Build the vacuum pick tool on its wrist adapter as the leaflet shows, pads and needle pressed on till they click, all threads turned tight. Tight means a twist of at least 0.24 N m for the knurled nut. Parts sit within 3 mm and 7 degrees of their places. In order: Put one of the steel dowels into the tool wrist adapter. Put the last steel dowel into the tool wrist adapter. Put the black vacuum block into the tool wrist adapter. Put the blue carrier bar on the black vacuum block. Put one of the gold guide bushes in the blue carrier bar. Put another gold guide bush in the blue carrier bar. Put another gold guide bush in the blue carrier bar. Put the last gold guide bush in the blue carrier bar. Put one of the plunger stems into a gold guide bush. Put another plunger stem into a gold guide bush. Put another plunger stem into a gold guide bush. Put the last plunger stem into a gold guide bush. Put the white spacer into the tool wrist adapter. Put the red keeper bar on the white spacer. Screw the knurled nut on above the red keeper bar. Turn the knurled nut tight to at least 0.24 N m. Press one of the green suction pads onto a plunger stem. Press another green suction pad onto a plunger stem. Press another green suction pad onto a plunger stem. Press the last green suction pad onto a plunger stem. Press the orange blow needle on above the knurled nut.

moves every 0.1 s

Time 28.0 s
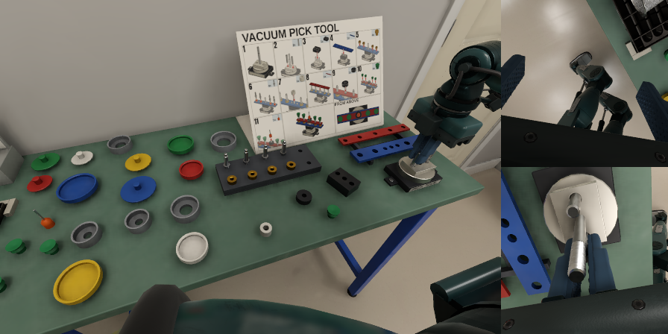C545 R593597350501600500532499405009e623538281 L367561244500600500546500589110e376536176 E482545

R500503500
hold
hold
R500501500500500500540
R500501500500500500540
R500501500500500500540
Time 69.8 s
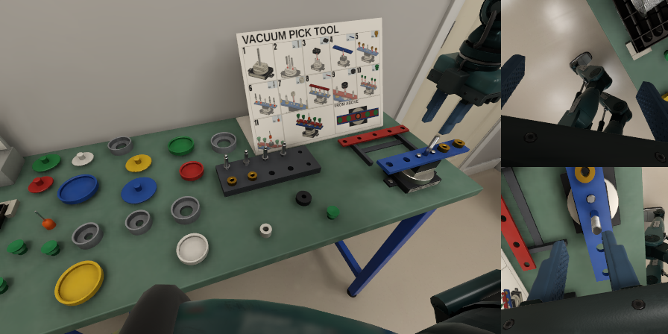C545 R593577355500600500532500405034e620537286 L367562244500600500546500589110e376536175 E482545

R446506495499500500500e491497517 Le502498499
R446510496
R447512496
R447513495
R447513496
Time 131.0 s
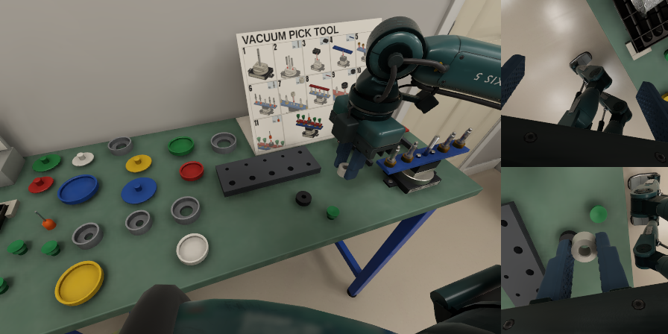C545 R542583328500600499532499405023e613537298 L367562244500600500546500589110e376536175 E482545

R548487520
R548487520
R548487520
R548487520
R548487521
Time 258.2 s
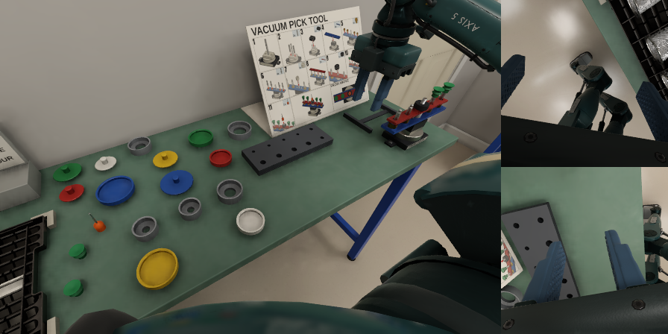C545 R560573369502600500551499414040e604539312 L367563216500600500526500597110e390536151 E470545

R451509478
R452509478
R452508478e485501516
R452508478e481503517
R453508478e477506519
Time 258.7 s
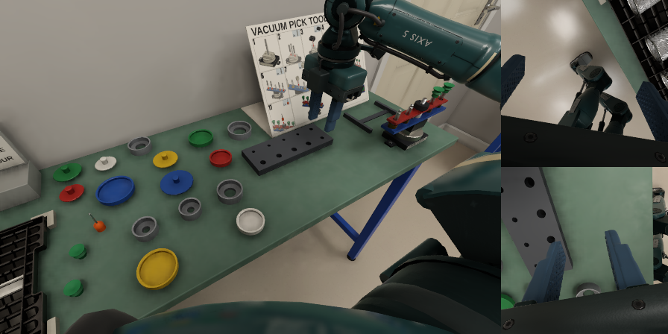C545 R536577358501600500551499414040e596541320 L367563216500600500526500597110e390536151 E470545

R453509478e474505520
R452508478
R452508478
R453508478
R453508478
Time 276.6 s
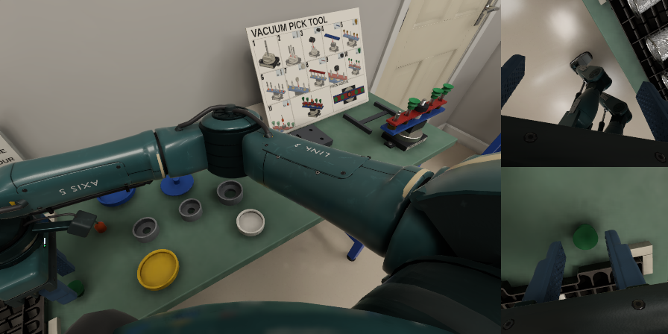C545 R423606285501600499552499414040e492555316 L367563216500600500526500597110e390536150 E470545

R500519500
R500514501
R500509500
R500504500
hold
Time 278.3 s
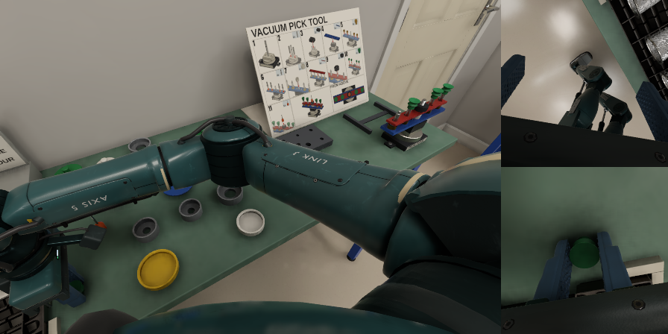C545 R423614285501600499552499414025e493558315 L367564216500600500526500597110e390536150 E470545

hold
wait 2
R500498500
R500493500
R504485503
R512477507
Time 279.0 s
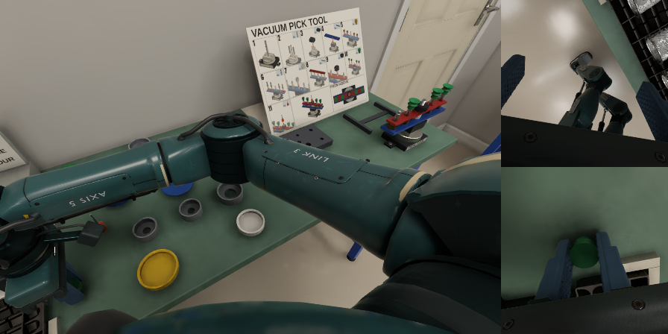C545 R424612285501600499552499414024e493557316 L367564216500600500526500597110e390536150 E470545

R524475514
R536480521
R544485525e540499528
R547490526
R547492526500500499500
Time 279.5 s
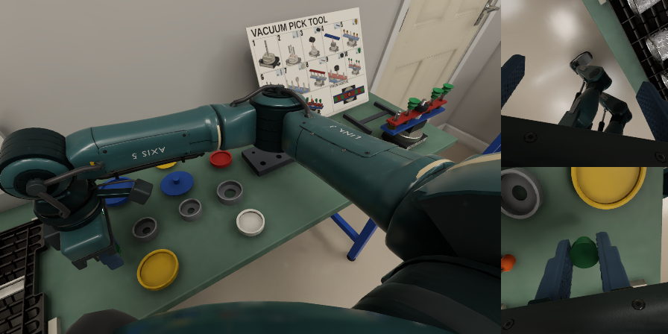C545 R441601295500600499552500414024e511554329 L367563216500600500526500597110e390536150 E470545

R547493526
R547493526
R547493527
R547493527501500499500
R547493526
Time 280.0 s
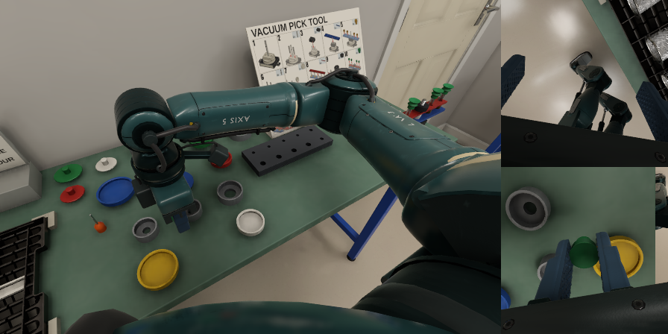C545 R469597311500600500552500414024e539552338 L367563216500600500526500597110e390536150 E470545

R547492526
R546492526
R546493527
R547493526
R547493526
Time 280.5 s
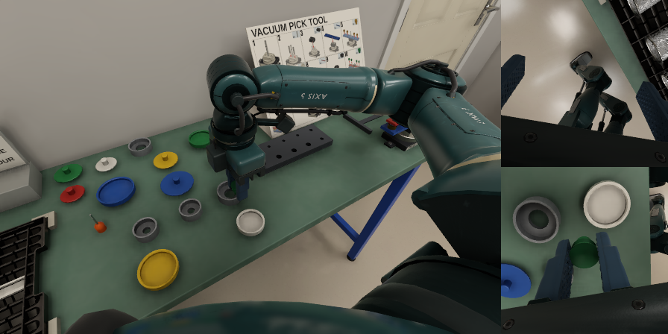C545 R495593325501600500551500414024e569548335 L367563216500600500526500597110e390536150 E470545

R547493526
R546492527
R546492526
R546493526
R547493526
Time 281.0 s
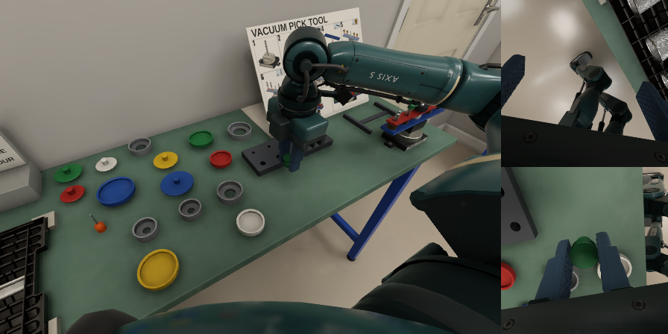C545 R520589340501600500552499414024e593543323 L367563216500600500526500597110e390536150 E470545

R547492526
R546492526
R546492526501501500500
R546492526
R546493526
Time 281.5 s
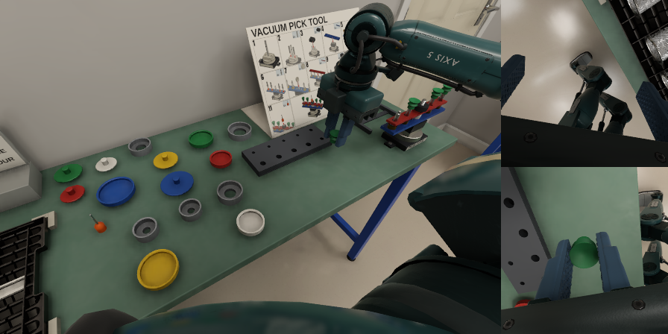C545 R546584354500600500551500414024e606539310 L367563216500600500526500597110e390536150 E470545

R546493527
R546492526
R546492526
R547492526
R547493526500500499500
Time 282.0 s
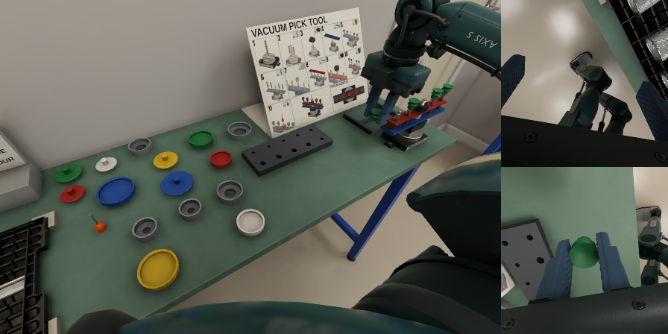C545 R572580369500600500551500414024e610538305 L367563216500600500526500597110e390536150 E470545

R544494525
R539496523
R530499518
R518503511
R509504505
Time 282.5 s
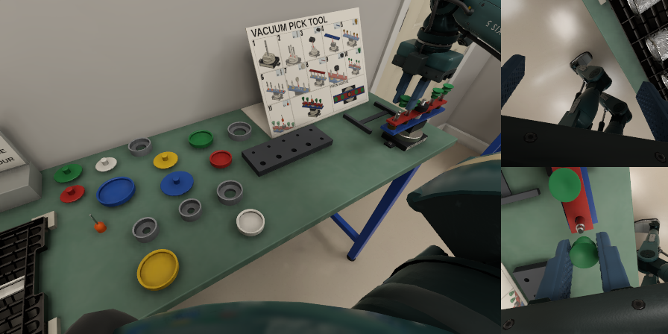C545 R590579379501600499551499414024e608538308 L367563216500600500526500597110e390536150 E470545

hold
hold
hold
hold
R500501501
R499502502
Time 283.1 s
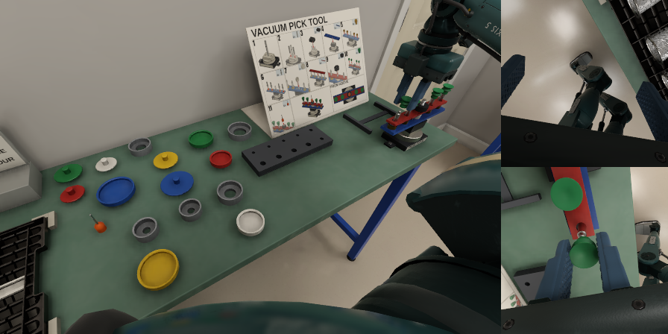C545 R591580380501600500551499414024e608538308 L367563216500600500526500597110e390536150 E470545

R498504502
R498505502
R499505501
R500506500
R500506500
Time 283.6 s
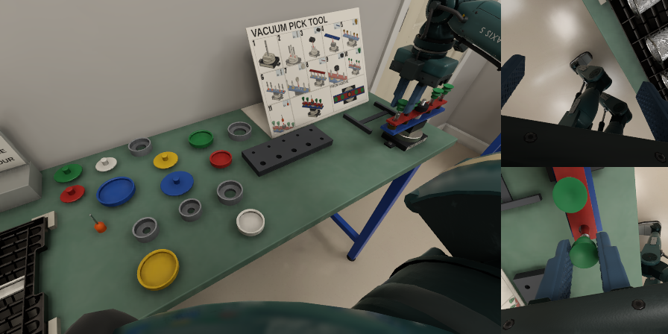C545 R591583380501600499551499414024e607539308 L367563216500600500526500597110e390536150 E470545

R500506500
R500506500
R500506500
R500507500
R499508500
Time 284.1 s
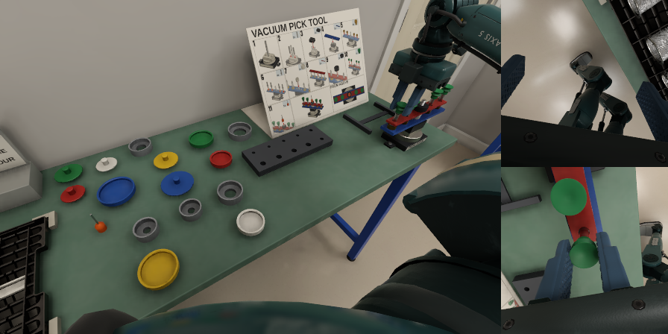C545 R591584381501600500551500414024e608539308 L367564216500600500526500597110e390536151 E470545

R499508501
R500509501
R500510500
R500511501
R500511500
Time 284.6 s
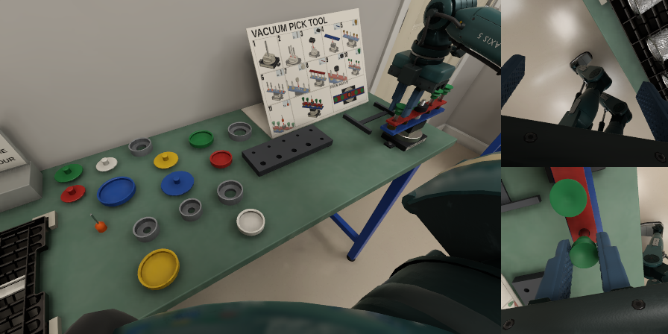C545 R591585381501600500551500414024e608539308 L367564216500600500526500597110e390536151 E470545

R500512500
R501502502500500500500
R500502501499500500500
hold
hold
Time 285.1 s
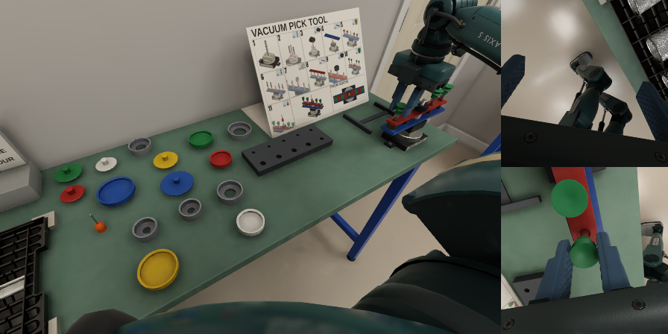C545 R591585381501600500550500414024e608539308 L367563216500600500526500597110e390536151 E470545

R500502500
hold
R500500500
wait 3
R500500500500500500510
R500501500500500500509
hold
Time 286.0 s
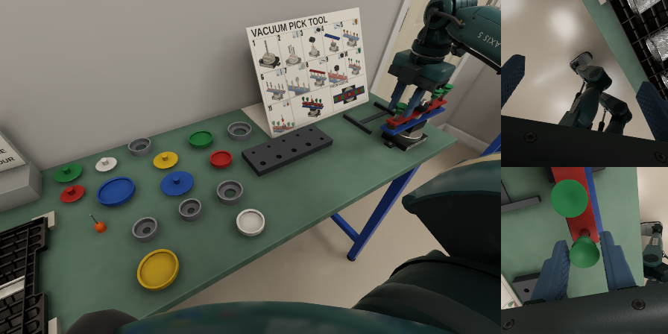C545 R591585381501600500551499414033e608539308 L367563216500600500526500597110e390536150 E470545

R500500500
hold
R500498500
R500496500
R500491500
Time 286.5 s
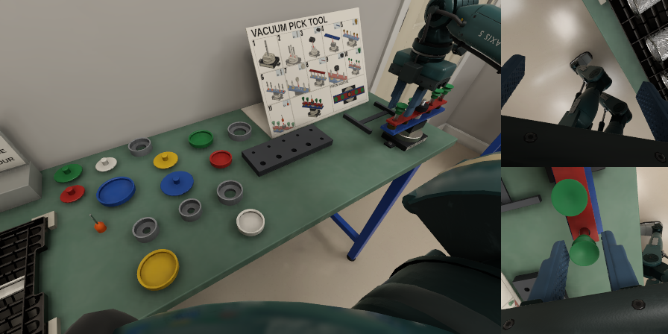C545 R591584381501600500551499414033e608539308 L367563216500600500526500597110e390536150 E470545

R499484500
R490483496499500500500
R476487490
R462493486
R454499483
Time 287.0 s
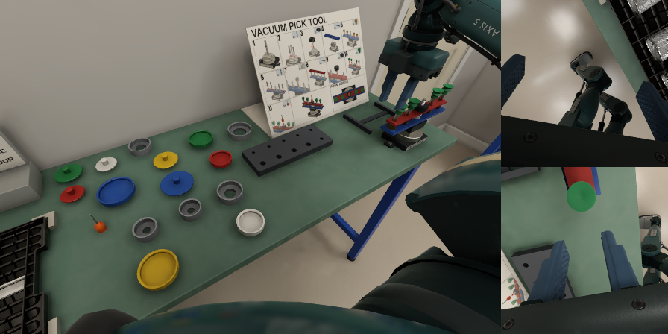C545 R578577376501600499551499414033e607539309 L367563216500600500526500597110e390536151 E470545

R451504481
R451505481
R450505481
R450505482
R451505482
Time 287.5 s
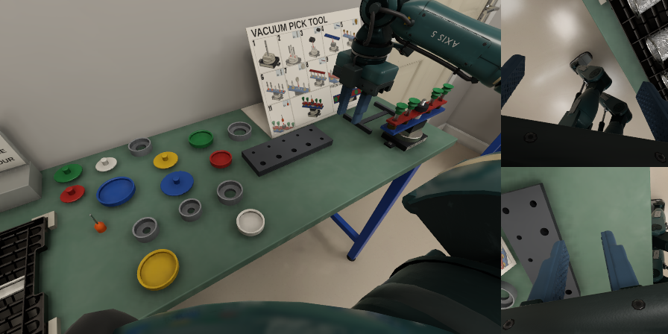C545 R554579367501600500551499414033e603541313 L367563216500600500526500597110e390536150 E470545

R451505482
R451505481
R451505481e477504520
R451504481
R451504482
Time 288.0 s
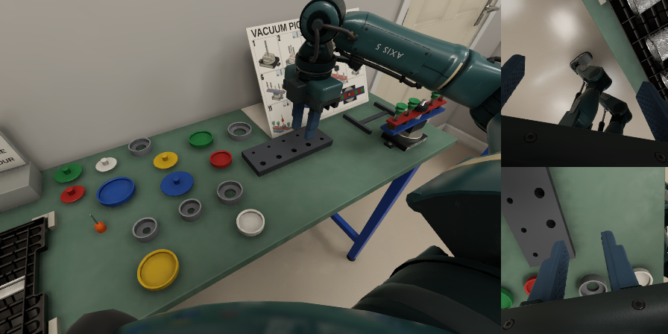C545 R524582355501600500550499414033e592544323 L367564216500600500526500597110e390536150 E470545

R451505482
R451505481
R451504481e463504518
R450504481e460497517
R450504482e458495515
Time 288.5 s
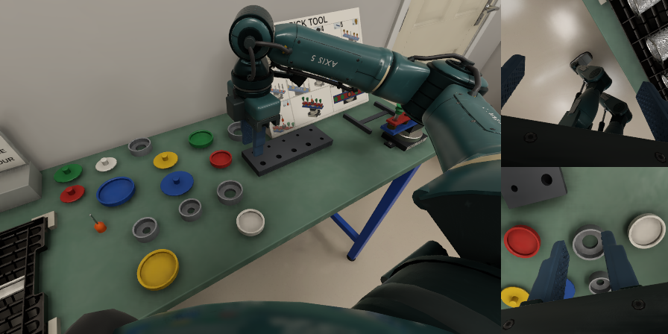C545 R496584345501600500551499414033e571546334 L367563216500600500526500597110e390536150 E470545

R451504482499500501500e456498512
R451505481e458495509
R451505481e456492507
R451504482e454496504
R451504482e451502500 Le499501500
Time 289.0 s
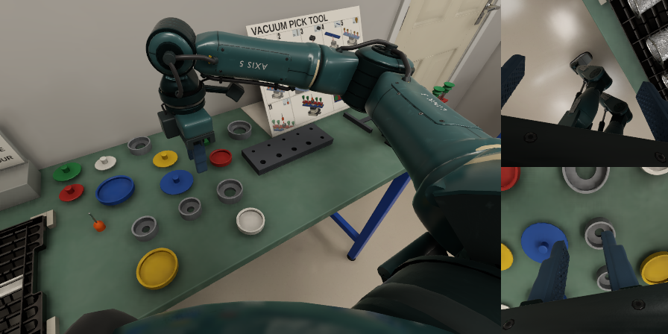C545 R469586335501600499550499414033e546543339 L367562216500600500526500597110e390536151 E470545

R450504481
R451505481
R451505481
R450504481500499501500
R451505482
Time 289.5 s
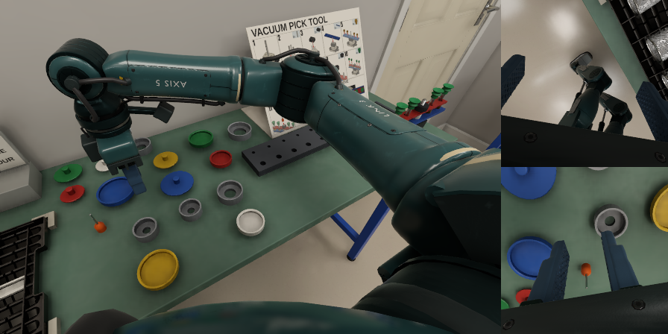C545 R442589324501600499551499414033e519544334 L367563216500600500526500597110e390536151 E470545

R451505482
R455506483
R460509485
R471511489
R484511494
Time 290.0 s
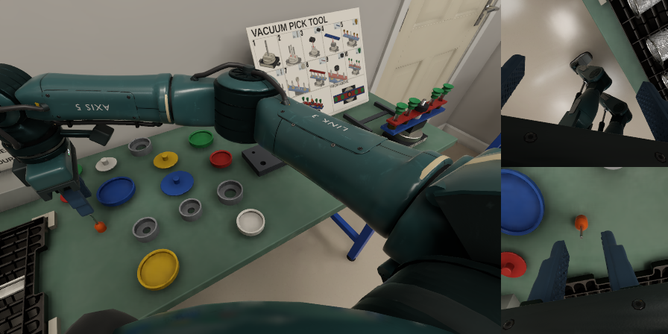C545 R422594316501600499551499414033e497544322 L367563216500600500526500597110e390536151 E470545

R494508499
R499504500499500500500
R500501501
hold
hold
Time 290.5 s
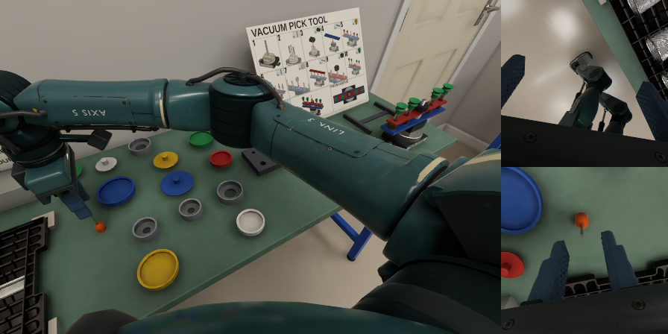C545 R421595316501600499551498414033e495545320 L367563216500600500526500597110e390536151 E470545

R499503500
R499508501501500500500
R498517501
R497526502501500501500
R498531501
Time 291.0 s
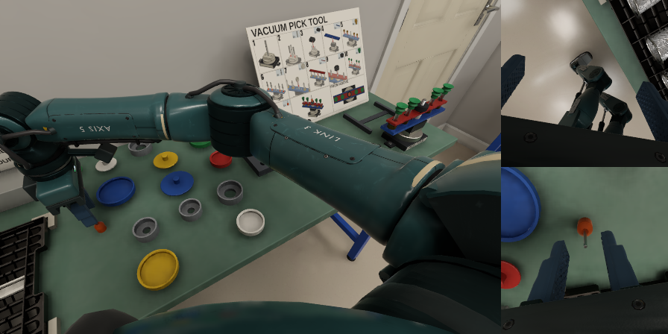C545 R420604316500600500551500414033e495548320 L367563216500600500526500597110e390536151 E470545

R499531500
R500524500
R500516500
R500509500
hold
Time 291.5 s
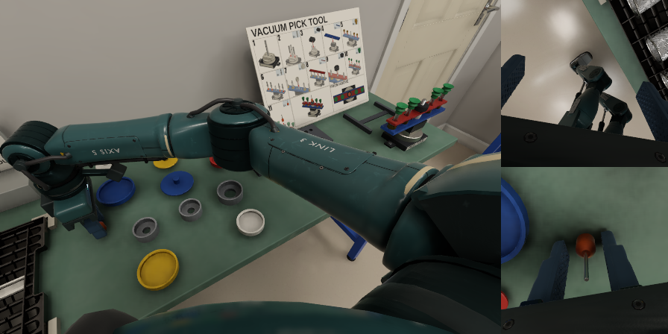C545 R420614316500600500551500414033e495554318 L367563216500600500526500597110e390536151 E470545

hold
R500500500500501500467
R501500500
hold
hold
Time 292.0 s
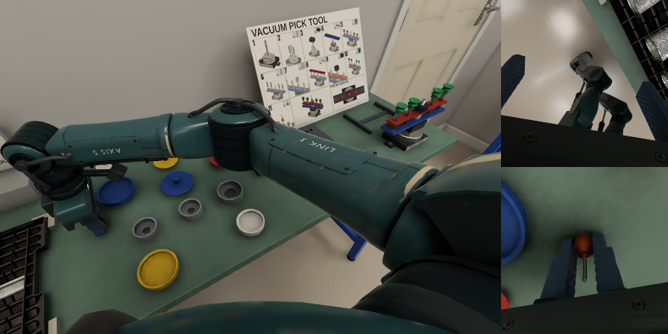C545 R420614316500600500551500414018e495554318 L367563216500600500526500597110e390536151 E470545

R500499500
R500495500
R501489500
R508480503
R516473506
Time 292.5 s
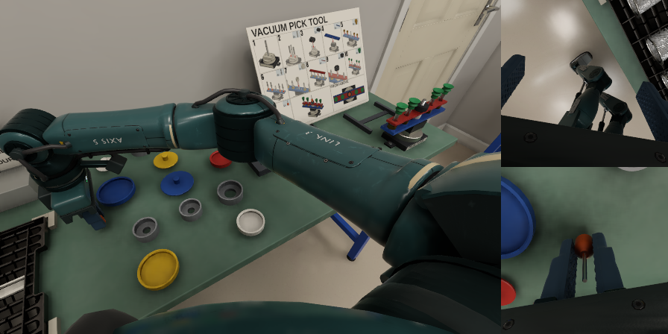C545 R422607317500600500551500414017e497551320 L367563216500600500526500597110e390536151 E470545

R529474511
R541478516
R547485519
R549489519
R549491519500500499500
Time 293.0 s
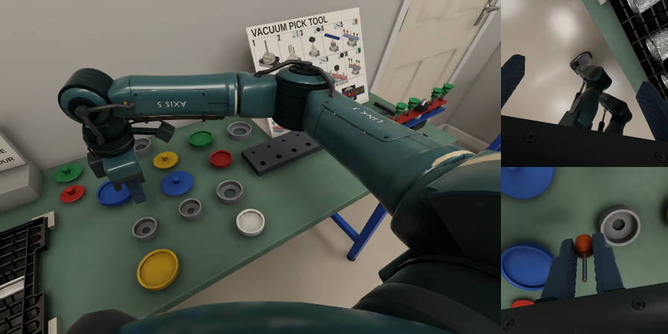C545 R445598326500600500551500414017e518547333 L367563216500600500526500597110e390536151 E470545

R549491519e548500514
R549492519
R549493519
R549492519
R549491519
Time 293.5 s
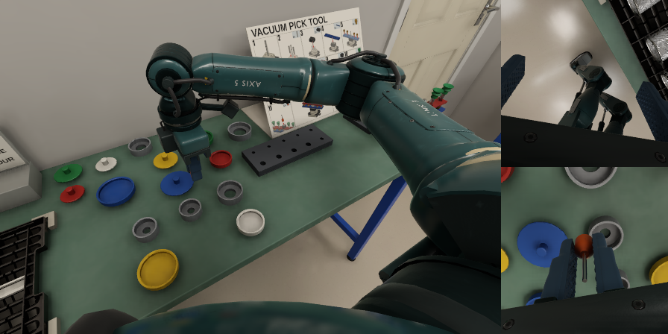C545 R472593337500600500551500414017e544546339 L367563216500600500526500597110e390536151 E470545

R549492519
R549492519
R548492519500500499500
R548492519
R548491519
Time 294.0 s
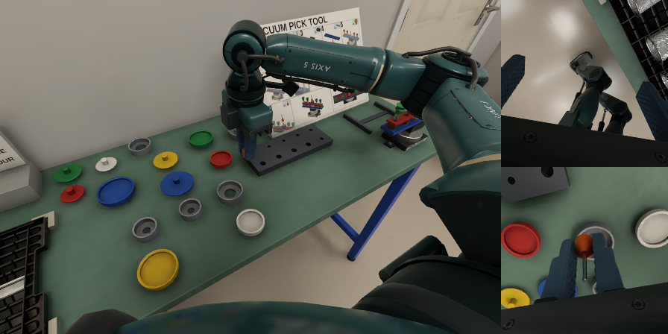C545 R499588347500600500551500414017e570544335 L367563216500600500526500597110e390536151 E470545

R549491519
R548492519
R548492519
R548491519
R549491519
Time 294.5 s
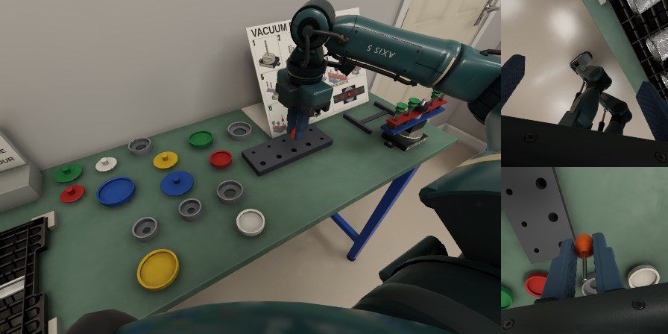C545 R526584358500600499551499414017e590541325 L367563216500600500526500597110e390536151 E470545

R549492519
R548492519
R548492519
R548491519
R549491519
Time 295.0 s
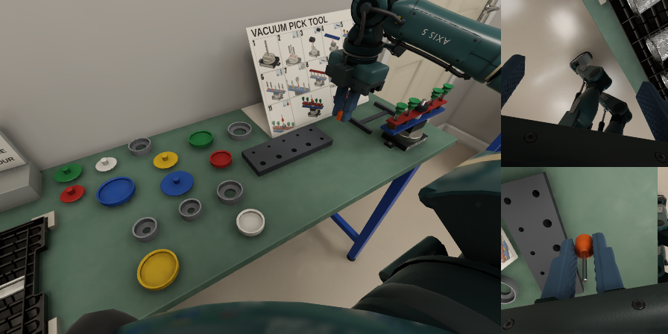C545 R552579368500600499551499414017e601539315 L367563216500600500526500597110e390536151 E470545

R548492519
R548492519
R548491519
R548491519
R549492519
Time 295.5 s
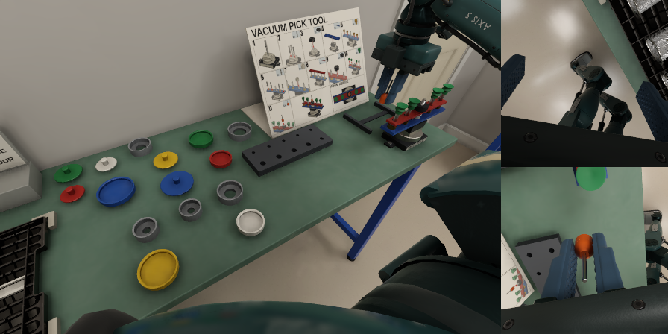C545 R579574379500600499551499414017e605538311 L367563216500600500526500597110e390536151 E470545

R549492519
R548493519
R548495520e488495512
R547499520e484493515
R541508517
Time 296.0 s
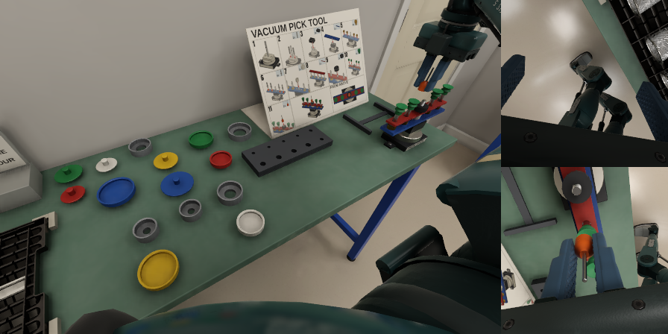C545 R605572389500600499550499414017e600536316 L367564216500600500526500597110e390536150 E470545

R532515514
R518516509
R507513504
R502508501
hold
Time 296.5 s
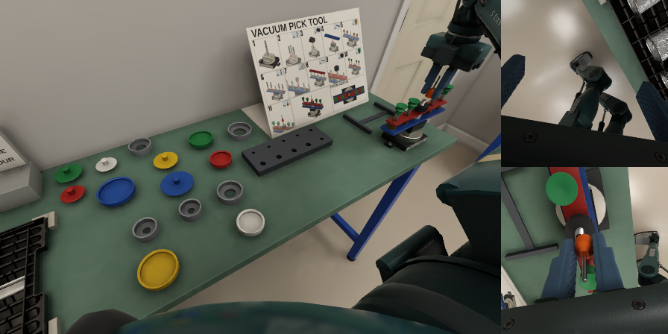C545 R613578392501600499551499414017e596537320 L367564216500600500526500597110e390536151 E470545

hold
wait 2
R499500501
R499502502499499500500
R500504504
R500504504499499500500
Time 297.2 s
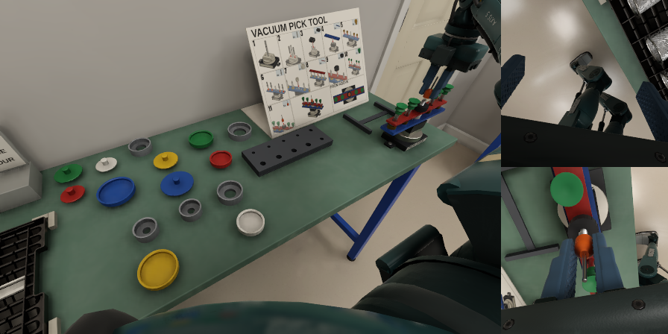C545 R613580393501600498551498414017e594537322 L367564216500600500526500597110e390536150 E470545

R500505502
R499505500
R500505500
R500505500
R500505501
